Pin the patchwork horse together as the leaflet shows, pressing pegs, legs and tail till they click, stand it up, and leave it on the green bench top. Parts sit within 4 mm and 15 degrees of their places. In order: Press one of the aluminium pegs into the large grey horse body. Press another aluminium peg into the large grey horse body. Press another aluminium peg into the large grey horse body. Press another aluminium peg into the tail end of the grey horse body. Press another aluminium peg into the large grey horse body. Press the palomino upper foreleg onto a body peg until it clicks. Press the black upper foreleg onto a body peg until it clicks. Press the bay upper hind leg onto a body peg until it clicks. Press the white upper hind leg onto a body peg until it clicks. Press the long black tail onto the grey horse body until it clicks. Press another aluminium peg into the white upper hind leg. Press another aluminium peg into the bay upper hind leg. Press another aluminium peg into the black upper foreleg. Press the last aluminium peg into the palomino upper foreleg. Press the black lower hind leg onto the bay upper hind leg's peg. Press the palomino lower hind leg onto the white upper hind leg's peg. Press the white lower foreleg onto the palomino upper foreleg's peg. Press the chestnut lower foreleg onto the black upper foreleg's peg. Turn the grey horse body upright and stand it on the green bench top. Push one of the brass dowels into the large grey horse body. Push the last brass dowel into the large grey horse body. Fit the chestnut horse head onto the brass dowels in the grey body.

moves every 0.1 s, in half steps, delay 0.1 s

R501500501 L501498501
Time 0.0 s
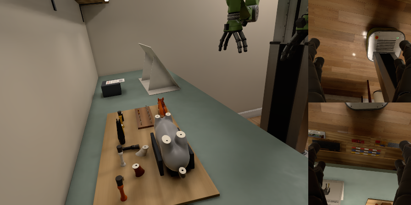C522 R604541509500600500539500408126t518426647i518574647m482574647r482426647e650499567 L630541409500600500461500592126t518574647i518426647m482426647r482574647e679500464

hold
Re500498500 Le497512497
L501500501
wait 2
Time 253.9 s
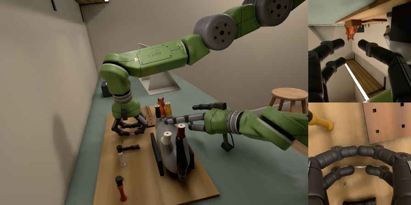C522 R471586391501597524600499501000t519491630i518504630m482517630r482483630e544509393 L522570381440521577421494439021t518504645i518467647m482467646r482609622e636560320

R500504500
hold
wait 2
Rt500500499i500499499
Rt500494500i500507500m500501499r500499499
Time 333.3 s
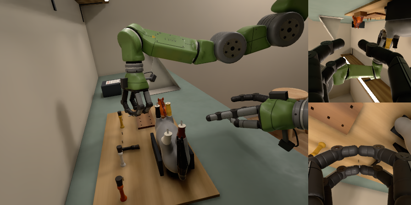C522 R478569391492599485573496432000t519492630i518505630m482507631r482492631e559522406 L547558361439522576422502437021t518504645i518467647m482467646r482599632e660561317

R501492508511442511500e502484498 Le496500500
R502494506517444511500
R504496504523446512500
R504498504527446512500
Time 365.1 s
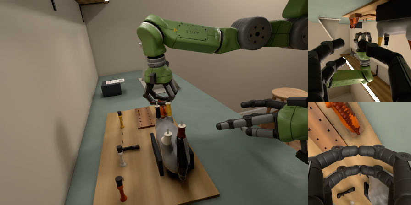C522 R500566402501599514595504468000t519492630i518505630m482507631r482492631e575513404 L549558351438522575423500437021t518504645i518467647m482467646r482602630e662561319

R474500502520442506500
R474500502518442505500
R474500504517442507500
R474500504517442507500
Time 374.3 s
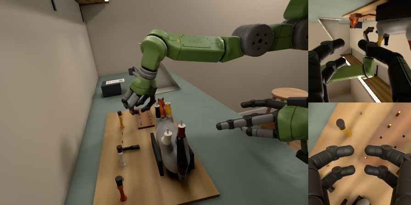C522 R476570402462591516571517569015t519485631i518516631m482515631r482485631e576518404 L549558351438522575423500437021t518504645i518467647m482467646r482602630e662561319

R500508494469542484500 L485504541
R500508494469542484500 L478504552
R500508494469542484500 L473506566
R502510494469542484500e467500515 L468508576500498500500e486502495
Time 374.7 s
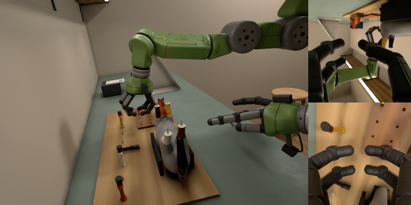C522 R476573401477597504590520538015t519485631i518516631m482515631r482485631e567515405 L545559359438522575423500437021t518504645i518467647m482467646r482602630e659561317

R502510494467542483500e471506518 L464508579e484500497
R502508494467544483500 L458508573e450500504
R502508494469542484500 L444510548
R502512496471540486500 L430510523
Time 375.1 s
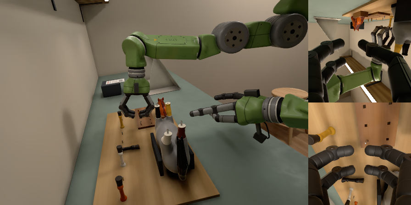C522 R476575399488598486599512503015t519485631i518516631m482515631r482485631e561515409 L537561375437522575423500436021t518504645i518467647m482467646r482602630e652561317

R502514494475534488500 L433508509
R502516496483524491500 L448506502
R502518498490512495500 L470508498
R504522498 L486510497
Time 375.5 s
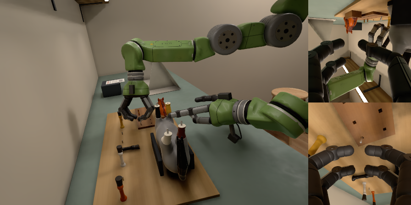C522 R476579397493596471597501477015t519485631i518516631m482515631r482485631e559516413 L523563379438522575423500436021t518504645i518467647m482467646r482602630e638560319

R506518498 L496510498
R504510498 L502508500
L504504500
hold
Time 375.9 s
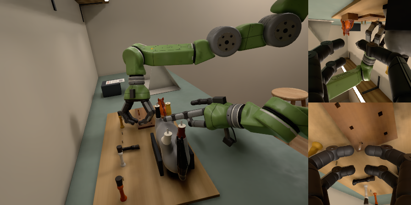C522 R477583397493595470597500475015t519485631i518516631m482515631r482485631e558518413 L521565379438522575423500436021t518504645i518467647m482467646r482602630e636560319

hold
L502498498
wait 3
L504498498
hold
L502498498
hold
hold
R504498498t500506500i500495500m500495500r500505500
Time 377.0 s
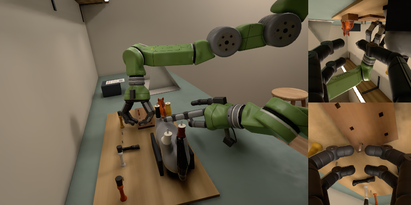C522 R476583397493595470597500476015t519485631i518516631m482515631r482485631e558518413 L521565379438523575423500436021t518504645i518467647m482467646r482602630e636560319

R506498496
R508500497i500495500m500495500r500505500
Rt500504500i500495500m500495500r500505500
Rt500503500i500495500m500495500r500505500
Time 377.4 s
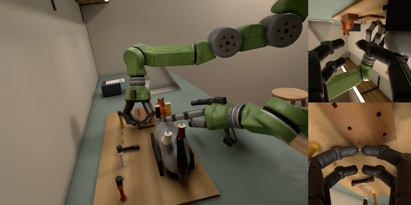C522 R477583397493595470597500476004t519490631i518511631m482510631r482489631e559518413 L521565379438523575423500436021t518504645i518467647m482467646r482602630e636560319

Rt500504500i500495500m500495500r500505500
Rt500500499i500498499m500499499r500501499
Rt500503496i500494495m500495496r500505496
Rt500506494i500488492m500490493r500510493
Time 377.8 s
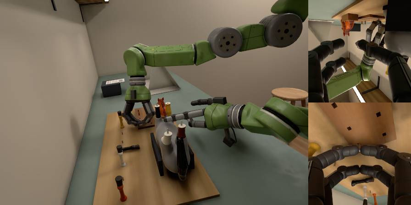C522 R477583397493595470597500476001t519492631i518509632m482507631r482493631e559519413 L521565379438523575423500436021t518504645i518467647m482467646r482602630e636560319

Rt500509493i500486490m500487491r500513491
Rt499508495i500487492r500512493
Rt499509495
hold
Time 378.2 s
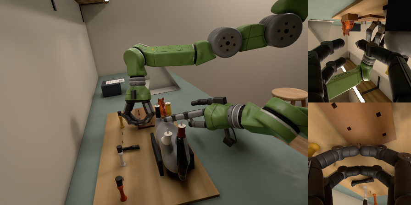C522 R477583397493595470597500476000t519492630i518507630m482506629r482494629e559519413 L521565379438523575423500436021t518504645i518467647m482467646r482602630e636560319

hold
R504492500
R504486500
R502480498
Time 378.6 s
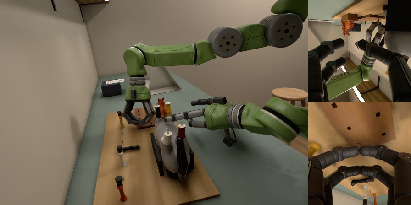C522 R477583397492595470597500476000t518493630i518508630m482506629r482494629e559518413 L521565379438523575423500436021t518504645i518467647m482467646r482602630e636560319

R502474498
R502472498
R504474498
R504482498
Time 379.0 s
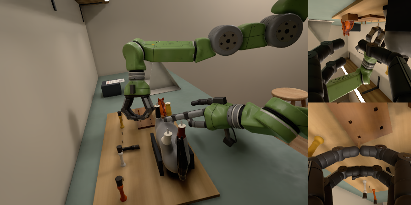C522 R477577397492595470597500476000t518493630i518508630m482506629r482494629e560517413 L521565379438523575423500436021t518504645i518467647m482467646r482602630e636560319

hold
hold
hold
R502480500 L504506498
R502460498 L506514500502502500500
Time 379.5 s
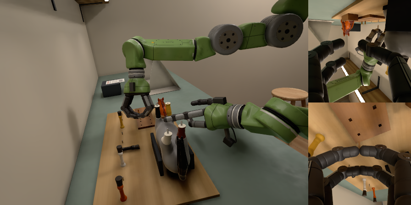C522 R477576397493595470597500476000t518493630i518508630m482506629r482494629e560516413 L521565379438523575423500436021t518504645i518467647m482467646r482602630e636560319

R506442494 L506518500
R515434485 L506520500
R531434468500498500500e519478485 L506526500r500504496
R546440450500496500500 L506532502e500500500
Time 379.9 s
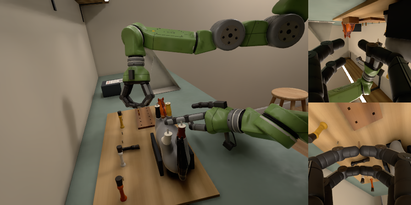C522 R479564395492595470597500475000t518493630i518508630m482506629r482494629e561513412 L522568379438521575423498437021t518504645i518467647m482467646r482603629e637560319

R555446438500494498500t501508495i499486492 L506532500
R557450434500494498500 L506530498
R556448432500494498500i499486492
R558450430500494498500i499486492
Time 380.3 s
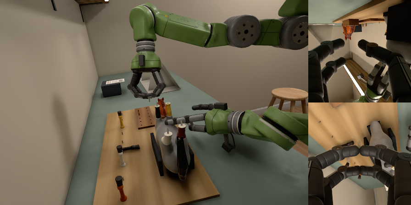C522 R493551381493595470598501479000t519493630i518507630m482506629r482494629e571511406 L522570380437521575422494437021t518504645i518467647m482467646r482606626e637560319

R558448430500494498500i499486492 L506526496
R555452436500494498500i499486492e530496478
R540478453i499487491e517512483 Le502504498
R522504474498496498500i499487491e511518491
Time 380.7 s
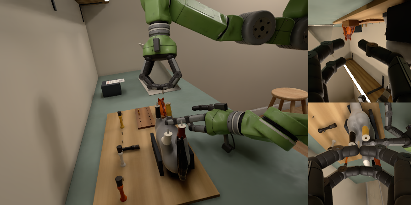C522 R503542369494595470598501482000t519492630i518507630m482506629r482494629e576510402 L522570380437521575422493437021t518504645i518467647m482467646r482606626e637560319

R509518489i499487491e504518496 L504524498e504500498
R502520496i499487491e502516500 Le504496498
R500516498500500500500i499487491e502510500
R498510500i499487491
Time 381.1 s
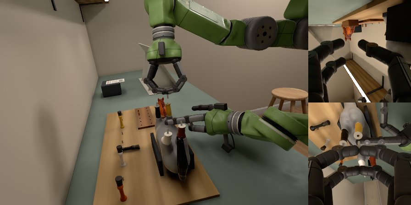C522 R505545367495595469599500484000t519492630i518507630m482506629r482494629e578514401 L522570380437521575423493437021t518504645i518467647m482467646r482606626e637560319

Ri499487491
Ri499487491
R500500498i499487491
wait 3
R498502500
hold
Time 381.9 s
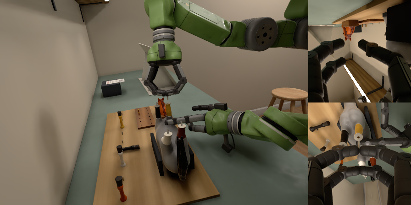C522 R505546367495595469599500484000t519492630i518507630m482506629r482494629e578515401 L522570380437521575423493437021t518504645i518467647m482467646r482606626e637560319

hold
hold
R500506500
R500512500
R500512500
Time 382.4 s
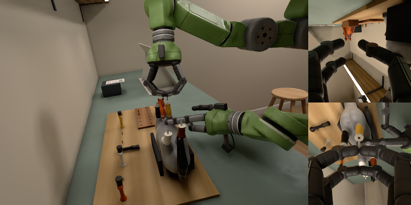C522 R505547367495595469599500484000t519492630i518507630m482506629r482494629e578515401 L522570380437521575423493437021t518504645i518467647m482467646r482606626e637560319

R500508500
R500506500
R500506498
R500506498
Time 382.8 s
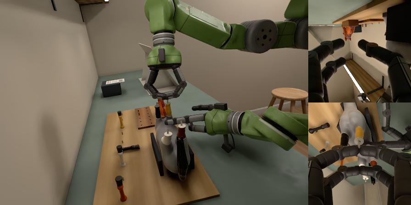C522 R505549367495595469599500484000t519492630i518507630m482506629r482494629e578516401 L522570380437521575423493437021t518504645i518467647m482467646r482606626e637560319

hold
hold
hold
hold
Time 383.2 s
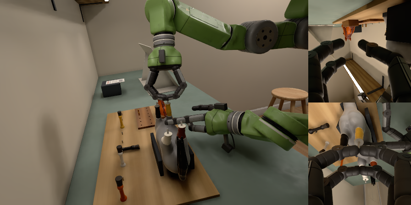C522 R505549367495595469599500484000t519493630i518507630m482506629r482494629e578517401 L522570380437521575423493437021t518504645i518467647m482467646r482606626e637560319

R498504500t499510493i499483488m500485490r500515490
R498506500t499517488i499475479m500477481r500523481
R498508500t500519485i499472475m500473477r500527477
R498508500t500520484i499471474m500472476r500528476
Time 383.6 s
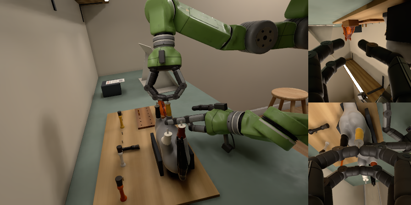C522 R505550367495595469599500484000t518493630i518507630m482505629r482494629e578517401 L522570380437521575422493437021t518504645i518467647m482467646r482606626e636560319

R498510500i499470474m500473477
R500510500i499470474
R500514498i499470474
R498516498
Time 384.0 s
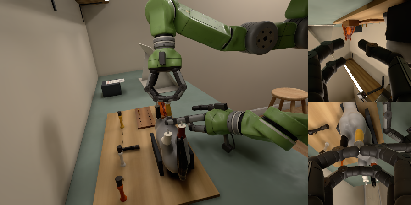C522 R505551367494595469599500483000t518493630i518508630m482505629r482495629e578517401 L522570380437521575422493437021t518504645i518467647m482467646r482606626e636560319

R498518498
R500518498
R500518498
R500520498
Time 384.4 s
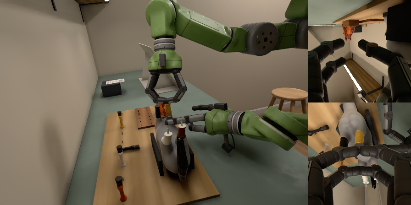C522 R505552367494595470599501483000t518493630i518508630m482505629r482495629e579518401 L522570380437521575422493437021t518504645i518467647m482467646r482606626e636560319

hold
hold
R498514498t501515489i499476482m500478483r500522483
R498506500t500505497i500490495m500491495r500509495
R498502500t500499500i500499500m500499500r500501500
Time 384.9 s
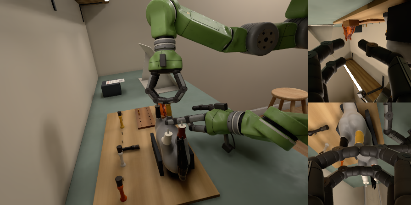C522 R505552367494595470599501484000t518493630i518508630m482505629r482495629e579518401 L522570380438521575422493437021t518504645i518467647m482467646r482606626e636560319

R498500500t500499500i500501500m500501500r500499500
R498498500t500498500i500502500m500502500r500499500
R500496500t500498500i500503500m500502499r500498499
R500490498t500494500i500506500m500506500r500494500
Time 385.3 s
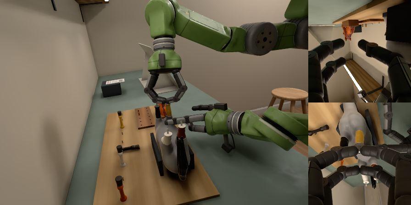C522 R504552367495595469599500484003t518491630i518509630m482507630r482493630e578518401 L522570380437521575422493437021t518504645i518467647m482467646r482606626e637560319

R500484498t500494500i500506500m500507500r500493500
R500480498t500496500m500507501r500493501
R500480500
R500484500
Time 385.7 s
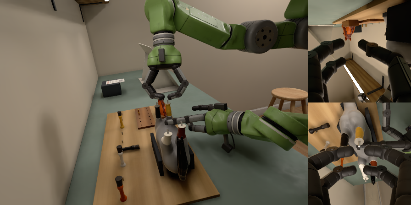C522 R505548367495595469599500484014t518485630i518515630m482514630r482486630e578516401 L522570380437521575423493437021t518504645i518467647m482467646r482606626e637560319

R498492498
R498496498
hold
hold
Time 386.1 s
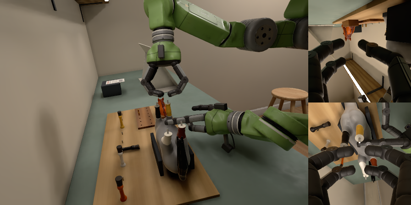C522 R504546367495595469599500484015t518485630i518516630m482515630r482485630e577515401 L522570380437521575423493437021t518504645i518467647m482467646r482606626e637560319

hold
L506510498
L506498498
L504486498509500487500
L504478498
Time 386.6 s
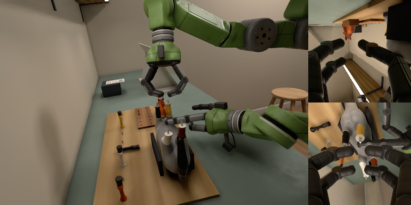C522 R504547367495595469599500484015t518485630i518516630m482515630r482485630e577515401 L522569380438522575422495437021t518504645i518467647m482467646r482606626e637560319

L504478500
L504482500
L504488500r500500499
Lr500499501
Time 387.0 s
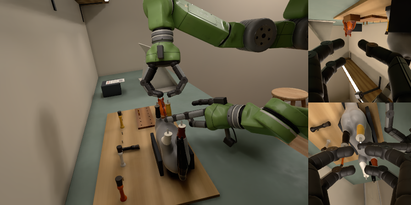C522 R504547367495595469599500484015t518485630i518516630m482515630r482485630e578515401 L522565380439523576422500437021t518504645i518467647m482467646r482605627e636560319

hold
hold
hold
L502500500
L502500502
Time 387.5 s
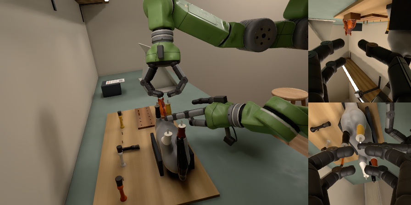C522 R504547367495595469599500484015t518485630i518516630m482515630r482485630e578515401 L522565380439522576422501437021t518504645i518467647m482467646r482603629e636560319

hold
hold
hold
L502498498
Re498502500 Le496510500
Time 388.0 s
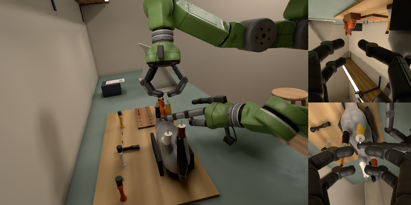C522 R504547367495595469599500484015t518485630i518516630m482515630r482485630e578515401 L522565380439522576422500437021t518504645i518467647m482467646r482603629e636560319

Re496506498 Le496522500
Re494510498 Le494526502
Re494508498 L502498500e494524502
Le494518502
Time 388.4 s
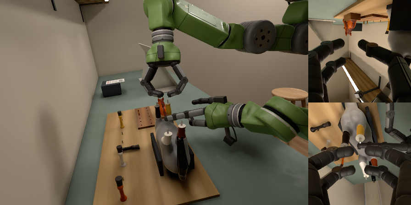C522 R504547367495595469599500484015t518485630i518516630m482515630r482485630e577516401 L522565380439522576422500437021t518504645i518467647m482467646r482603629e636563319

hold
hold
hold
hold
R502486500502498500500t500498500i500502500m500502500r500498500 L500508496
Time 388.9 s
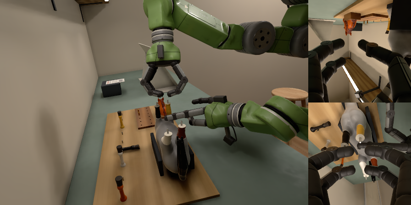C522 R504547367495595469599500484015t518485630i518516630m482515630r482485630e577517401 L522565380439522576422500437021t518504645i518467647m482467646r482603629e635566320

R498474500502492502500t500493500i500506500m500507500r500493500 L501516492
R490480499502474504500i500506500 L502520494500500502500
R482494499504454504500 L504524498
R474502500506442506500 L504526502r500502498
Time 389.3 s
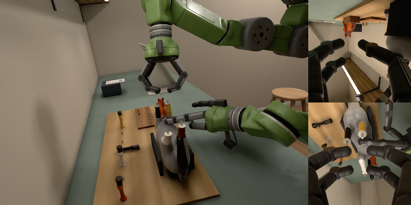C522 R503543367496595470600501493024t518480630i518520630m482520630r482480630e575513401 L522568379439522576422500437021t518504645i518467647m482467646r482603629e636566319

R470506500505436508500 L504532502r500502497
R468506499507434509500e455470488 L504534502
R468506497507432509500e451480484 L504532500503500490500r500501498
R468506497507432509500e455484484 Lr500502498
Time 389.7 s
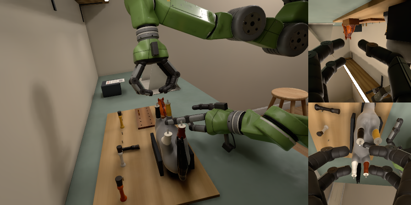C522 R497544367505597474592505538028t518478630i518522630m482522630r482478630e566505399 L522570380438521575422494437021t518504645i518467647m482467646r482605626e636566319

R468506499505432508500e459482485 Lr500502498
R468506499505432508500e461484483
R468506499505434508500e463486481 Lr500500499
R468504497507434509500e467486481 Le500502498
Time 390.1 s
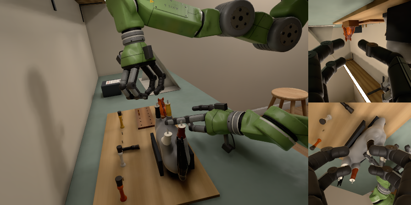C522 R490546367511598483561507579028t518478630i518522630m482522630r482478630e556501395 L522570380437522575422492438021t518504645i518467647m482467646r482607625e636566319

R468504497507432509500e469488482 Le500498498
R470504498505432508500e477486482 Lr500501499
R470506498505434508500e479490484 Le500498498
R472512500505436508500e485496485
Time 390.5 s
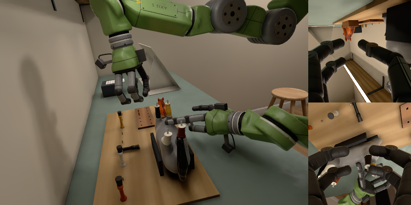C522 R484547367512599494515505599028t518478630i518522630m482522630r482478630e549498391 L522570380437522575422492437021t518504645i518467647m482467646r482606626e636566319

R474522500505442508500e489502487 Lr500500499
R480542498504456506500e493518491 Le500502498
R486562499504470504500
R492584499502484504500 Lr500501499
